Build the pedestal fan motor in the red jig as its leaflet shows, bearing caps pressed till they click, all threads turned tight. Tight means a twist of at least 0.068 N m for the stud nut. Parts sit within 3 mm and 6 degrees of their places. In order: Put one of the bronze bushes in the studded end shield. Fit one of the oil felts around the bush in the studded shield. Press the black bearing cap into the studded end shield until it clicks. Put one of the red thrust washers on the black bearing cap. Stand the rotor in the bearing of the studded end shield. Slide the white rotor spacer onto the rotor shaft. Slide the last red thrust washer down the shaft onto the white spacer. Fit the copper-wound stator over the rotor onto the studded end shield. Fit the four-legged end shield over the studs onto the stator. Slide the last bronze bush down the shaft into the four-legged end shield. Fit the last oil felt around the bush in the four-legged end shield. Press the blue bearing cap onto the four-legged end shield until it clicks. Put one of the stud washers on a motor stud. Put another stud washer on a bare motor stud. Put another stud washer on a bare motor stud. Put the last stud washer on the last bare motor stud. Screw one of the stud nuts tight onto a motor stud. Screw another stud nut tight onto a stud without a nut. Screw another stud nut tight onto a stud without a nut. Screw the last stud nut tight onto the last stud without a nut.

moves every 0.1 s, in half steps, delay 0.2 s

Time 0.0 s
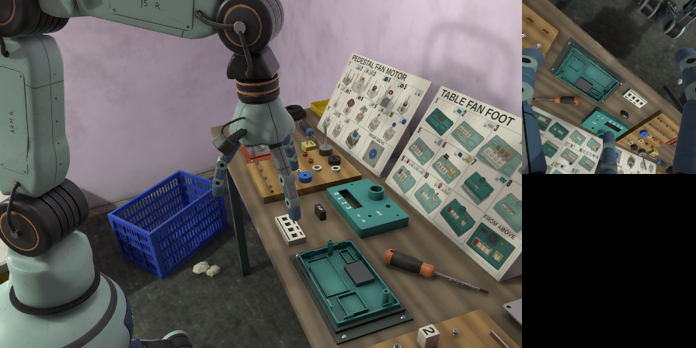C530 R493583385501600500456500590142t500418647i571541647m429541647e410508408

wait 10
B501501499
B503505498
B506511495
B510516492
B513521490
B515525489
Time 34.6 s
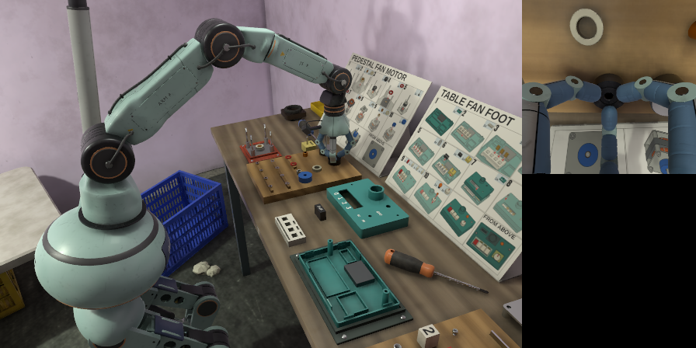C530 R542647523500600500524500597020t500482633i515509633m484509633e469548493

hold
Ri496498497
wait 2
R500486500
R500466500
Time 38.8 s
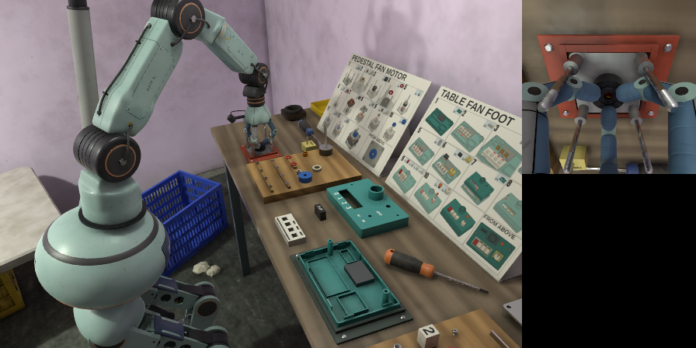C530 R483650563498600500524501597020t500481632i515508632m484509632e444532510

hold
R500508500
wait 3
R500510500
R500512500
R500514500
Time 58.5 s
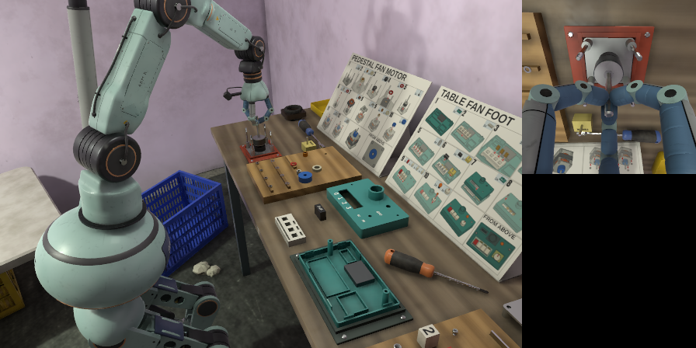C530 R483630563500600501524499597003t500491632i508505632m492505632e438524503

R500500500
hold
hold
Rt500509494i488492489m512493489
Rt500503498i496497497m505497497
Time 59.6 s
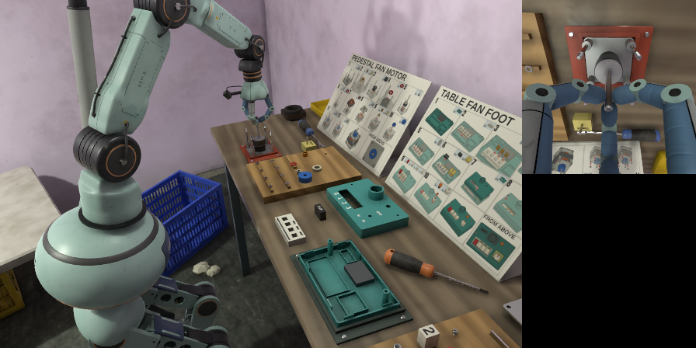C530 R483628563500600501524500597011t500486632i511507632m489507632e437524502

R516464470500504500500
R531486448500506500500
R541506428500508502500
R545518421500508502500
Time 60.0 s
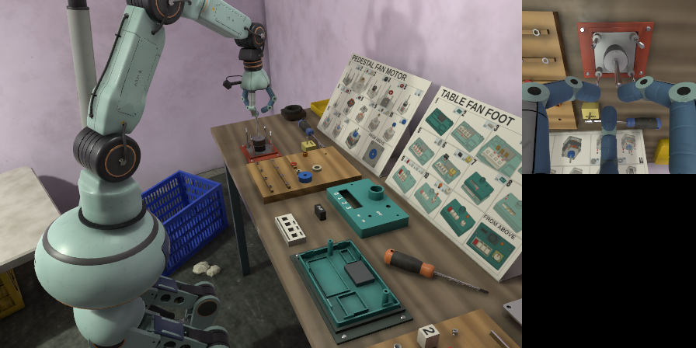C530 R486620559500600501526499597021t500482632i516509632m484509632e435521498

R547526417498510500500
R547528417498510500500
R547532417500508500500
R545534419500508500500
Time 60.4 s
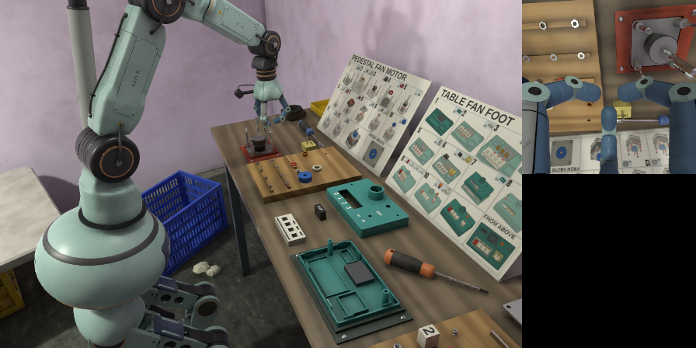C530 R497625539499600501533499594021t500482632i516509632m484509632e439520491

R545536419498510500500
R543538422498510500500
R541538428498508500500
R537534438498506500500
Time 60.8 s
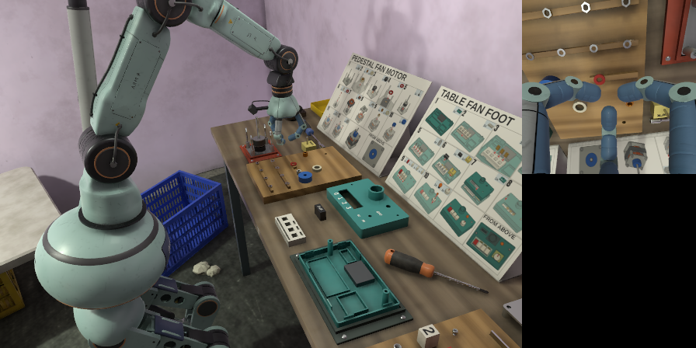C530 R507633521498600501540500592021t500482632i516509632m484509632e444522486

R525526456498506500500
R514518472
R506510488
hold
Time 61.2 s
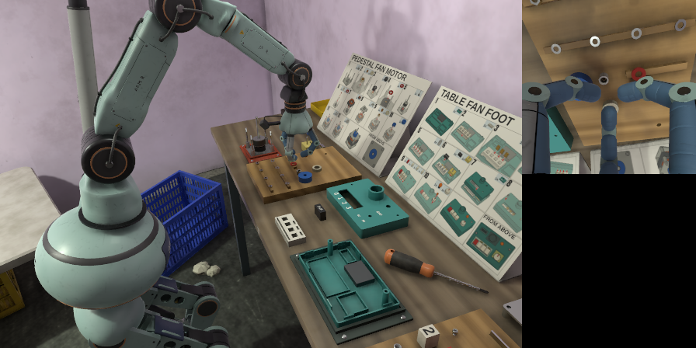C530 R513639510498600500543500590021t500482632i516509632m484509632e449524484

hold
R500500500
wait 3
R500502500
hold
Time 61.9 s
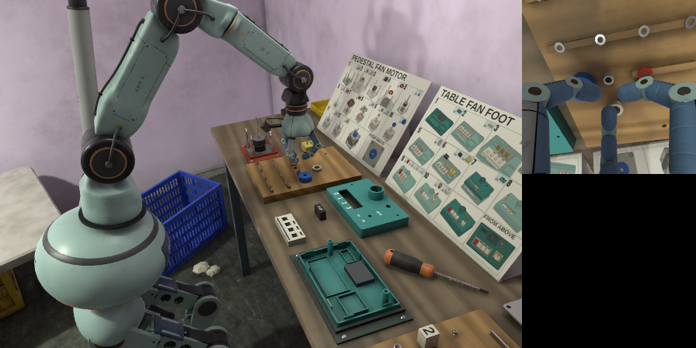C530 R513639510498600500543501590021t500482632i516509632m484509632e449525484

hold
hold
R500508500500504500500
R500518500500508500500
R502528500500514502500
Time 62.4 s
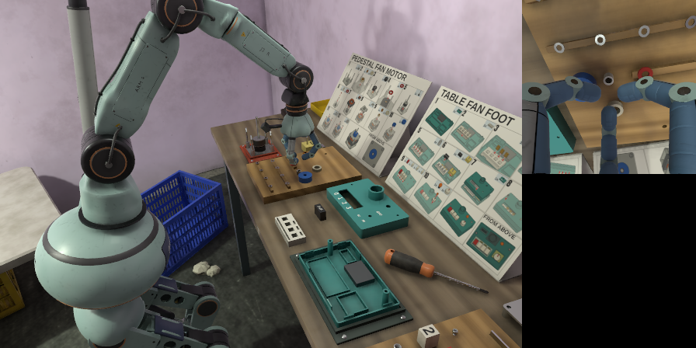C530 R513640510498600500544501590021t500482632i516509632m484509632e450525484

R502532500502516502500
R502534500502512500500
R500532500
R500524500
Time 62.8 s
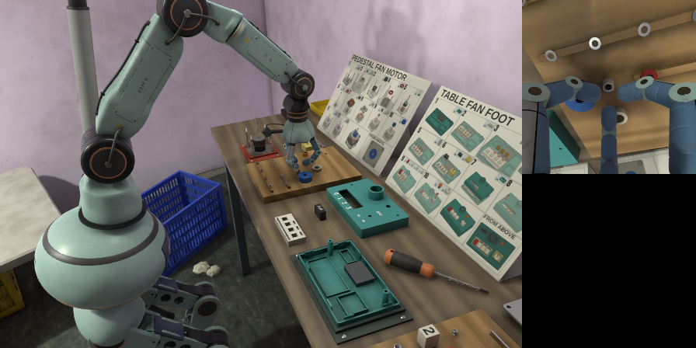C530 R513646510497600501552501585021t500482632i516509632m484509632e453528485

R500514500
R500506500
hold
Rt500505500i496498500m504498500
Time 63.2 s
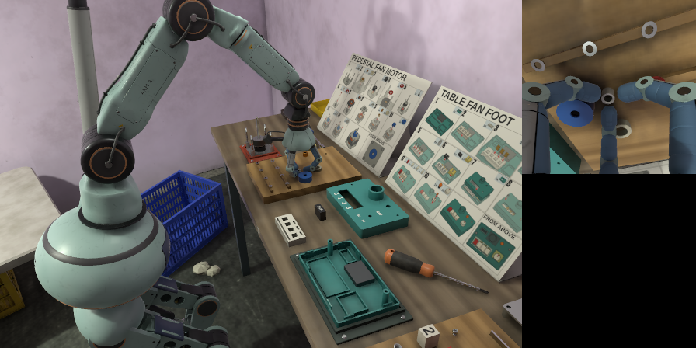C530 R513650510498600501553500585021t500482632i516509632m484509632e455529486

hold
Rt500505500i496498500m504498500
Rt500504500i496497500m504498500
Rt500499500i496497500m504498500
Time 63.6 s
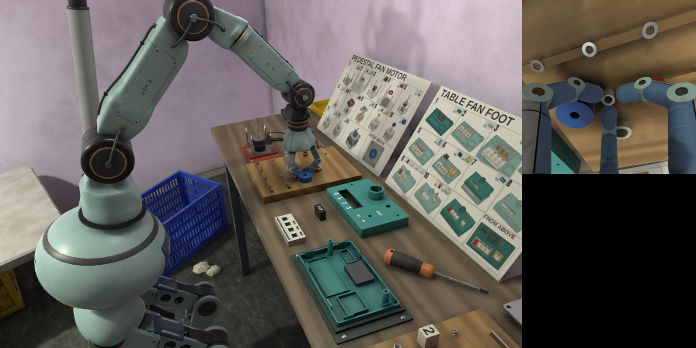C530 R513651510498600501553500585015t500485632i514508632m486508632e455529486

Rt500499500i500499500m500499500
R500502500t500502498i497499497m502498497
Rt500505497i495498496m505497496
Rt500506496i493497495m507497495
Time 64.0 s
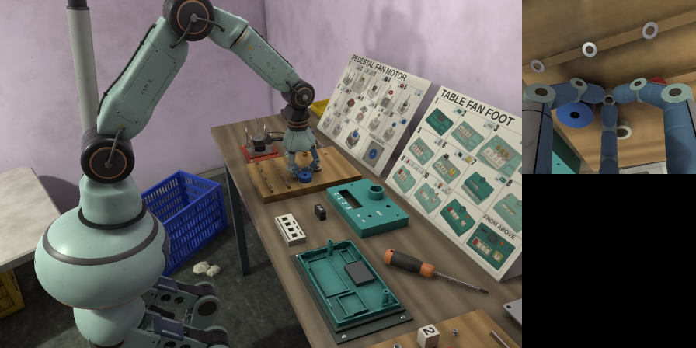C530 R513650510498600501553500585011t500486633i512506633m488506633e455529486

Rt500505497
hold
hold
R500484500i495496496
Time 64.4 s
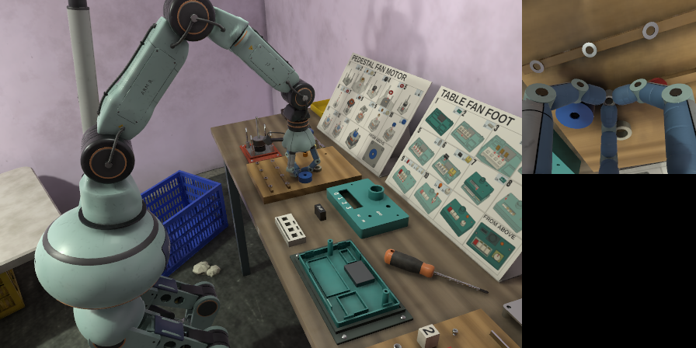C530 R513651510498600501553500585009t500488632i511507632m489506632e455530486

R500466500
R498454504500498500500
R494450512
R482452534500494500500
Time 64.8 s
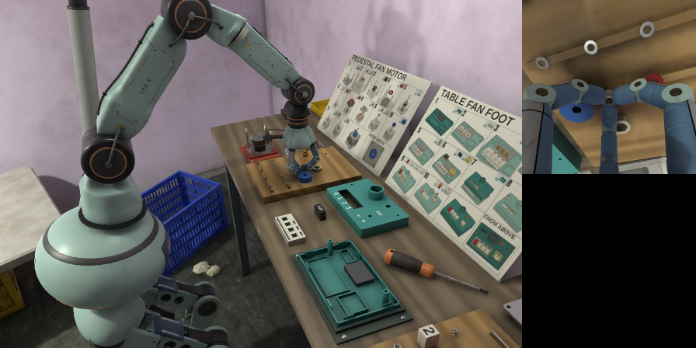C530 R513647510498600501553500585009t500488632i511506632m489506632e453528485

R469454556498490500500
R459456572498488500500
R455458577500486502500
R453460583502486502500
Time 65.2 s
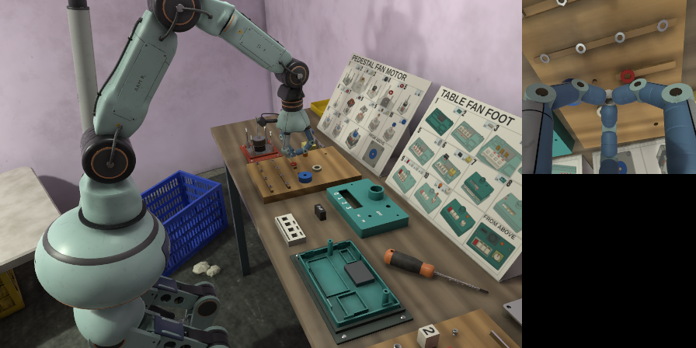C530 R508635519498600500548501588009t500488632i511506632m489506631e445522487

R453462583500486500500
R455462585500486500500m505496497
R453464587502486502500
R451470585502486502500
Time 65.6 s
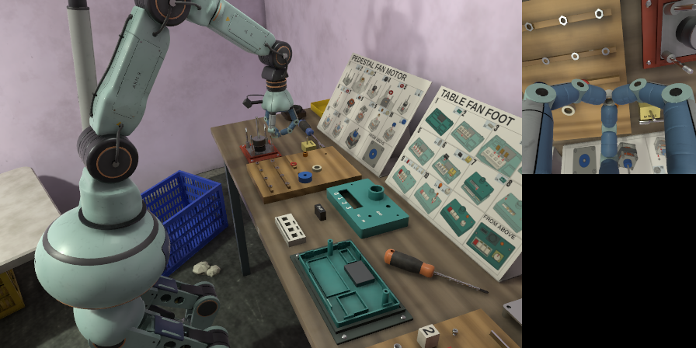C530 R499628535498600500540501592009t500488632i511506631m489506631e440521490

R453474583500486500500
R459480576500486500500
R465488562502490502500
R478504538502494502500
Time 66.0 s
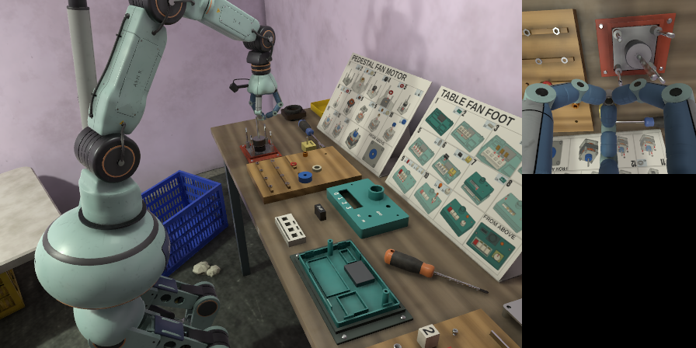C530 R488620556498600499528501596009t500488632i511506631m489506632e436521498

R490514518
R498510506
R500504500
hold
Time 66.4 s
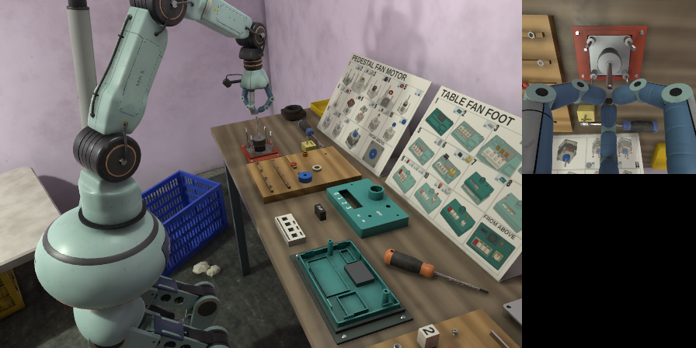C530 R483621563497600500524501597009t500488632i511506631m489506632e436523501

hold
R498502500
R496504500500498498500
R498508500
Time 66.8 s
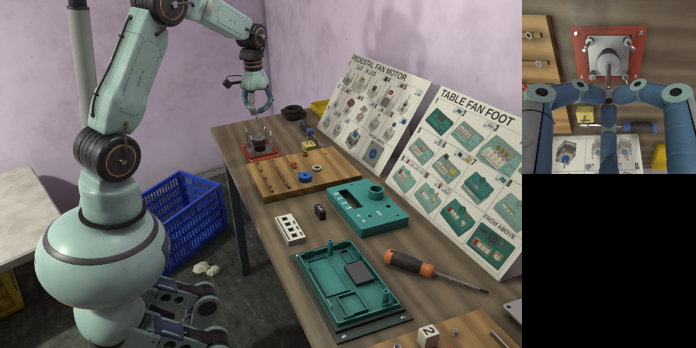C530 R483621563497600500524501597009t500488632i511506631m489506632e436523501

R500512500
R500514500
R500518498
R500530498
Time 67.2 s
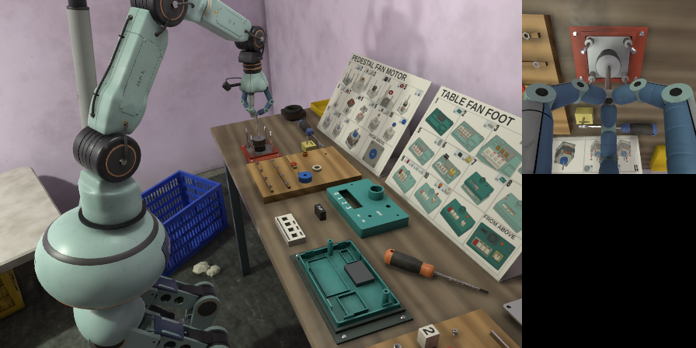C530 R483623563498600500524500597009t500488632i511506631m489506632e437523501

R500542500
R500550500
R500552500
R500550500
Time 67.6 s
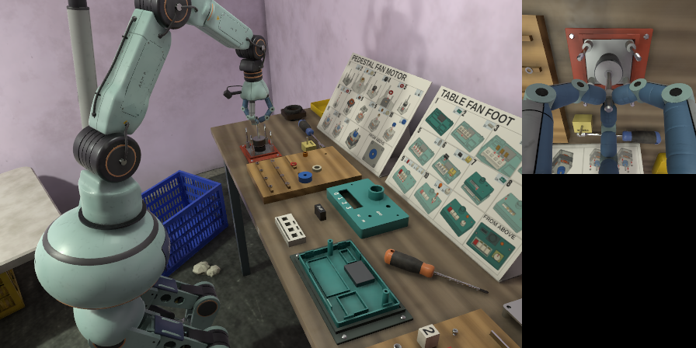C530 R483630563498600500524500597009t500488632i511506631m489506632e438524503

R500546500
R500532500
R500518500
R500508500
